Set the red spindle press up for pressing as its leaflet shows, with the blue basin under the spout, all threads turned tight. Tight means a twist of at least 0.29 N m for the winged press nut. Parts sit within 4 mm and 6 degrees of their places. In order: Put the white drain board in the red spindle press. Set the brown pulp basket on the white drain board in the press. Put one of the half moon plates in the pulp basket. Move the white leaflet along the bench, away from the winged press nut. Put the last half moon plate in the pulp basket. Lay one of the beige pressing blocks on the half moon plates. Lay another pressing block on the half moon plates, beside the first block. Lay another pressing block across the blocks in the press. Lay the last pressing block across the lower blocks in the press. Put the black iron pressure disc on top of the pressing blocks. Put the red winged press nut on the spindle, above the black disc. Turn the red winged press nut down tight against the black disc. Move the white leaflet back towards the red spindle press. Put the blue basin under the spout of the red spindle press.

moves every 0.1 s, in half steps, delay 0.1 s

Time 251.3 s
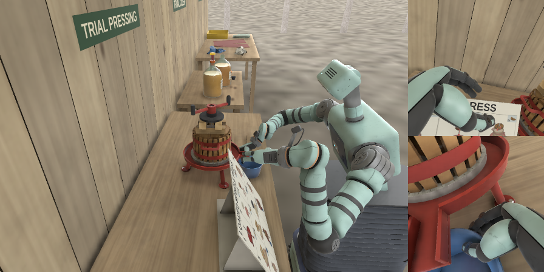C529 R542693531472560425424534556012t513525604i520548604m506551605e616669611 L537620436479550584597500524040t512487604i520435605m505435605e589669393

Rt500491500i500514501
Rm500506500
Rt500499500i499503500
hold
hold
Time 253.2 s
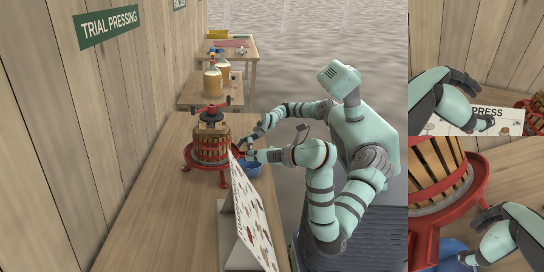C529 R548682540472561426424533556040t513513605i520565605m506566605e620660618 L538614428479550584597500524040t512487604i520434605m505435605e590663388

R560466554e573420547 L504480481
R560472550 L503488490
R553478541 L503494494
R537484528
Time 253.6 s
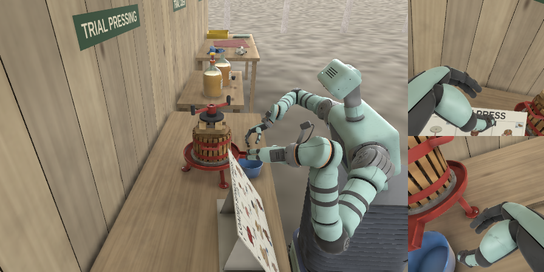C529 R560675552471560426424533556040t513513605i520565605m506566605e636642628 L539611425479550584597500524040t512487604i520434605m505435605e590660386

R520490516
R509496507
hold
hold
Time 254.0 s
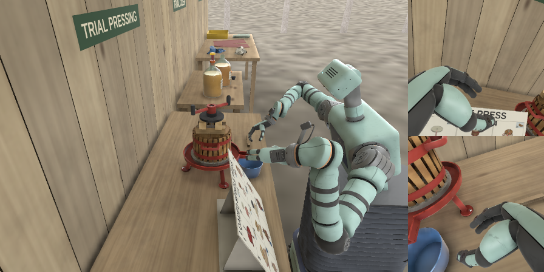C529 R564674555472561426424533556040t513513605i520565605m506566605e643632630 L539611424479550584597500524040t512487604i520434605m505435605e591660386

hold
hold
hold
hold
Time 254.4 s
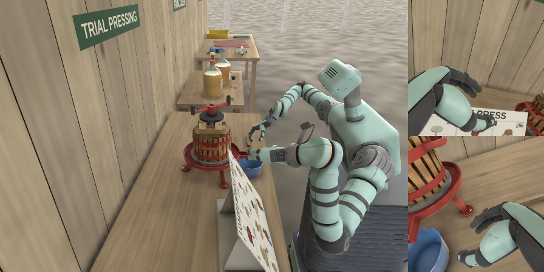C529 R564674555472561426424533556040t513513605i520565605m506566605e643632630 L539611424479550584597500524040t512487604i520434605m505435605e591660386

hold
hold
hold
hold
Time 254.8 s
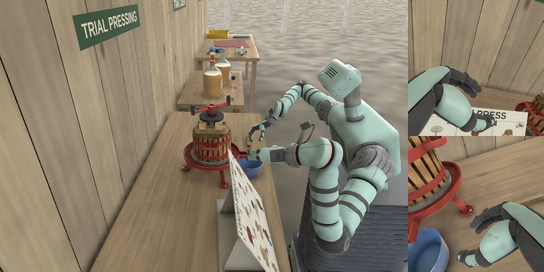C529 R564674555472561426424533556040t513513605i520565605m506566605e643632630 L539611424479550584597500524040t512487604i520434605m505435605e591660386

done
